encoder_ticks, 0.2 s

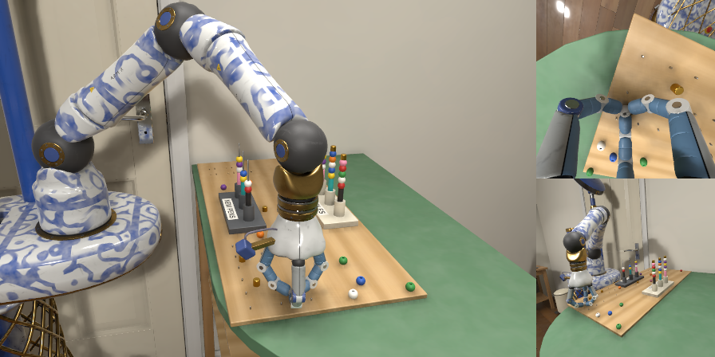R joints 13 45 -43 90 34 60 -145, 443 -341 19, -1 0 -100, 17 99 0, 11, tips 0 -14 132, 11 6 132, -12 6 132. Torso joints 488. Base. Camera 275 -876 446, 21 90 -37, 97 -22 1
2193,2558,1556,3068,2430,2726,393,11,0,-14,132,11,6,132,-12,6,132,488,0,0,2048

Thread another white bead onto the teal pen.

2146,2504,1530,3094,2401,2750,447,0,0,-12,130,7,4,129,-8,5,129,488,0,0,2048
